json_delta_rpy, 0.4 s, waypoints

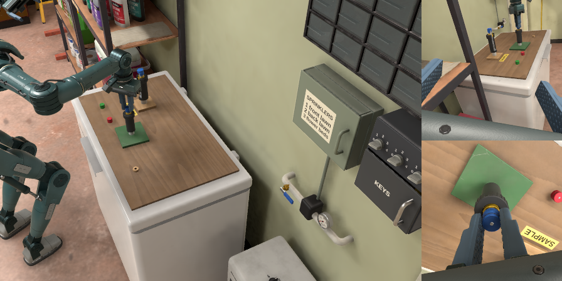R 337 -535 154, 0 1 -100, -34 94 1, 20. L 438 229 277, 7 -99 -7, -91 -4 -41, 110. Base. Camera -461 -1615 1142, 57 48 -66, 65 -76 1

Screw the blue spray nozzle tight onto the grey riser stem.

{"right": {"position": {"x": -0.1, "y": 0.0, "z": -1.5}, "grip": 0.30}, "left": {"position": {"x": 0.2, "y": -0.3, "z": -0.1}}}
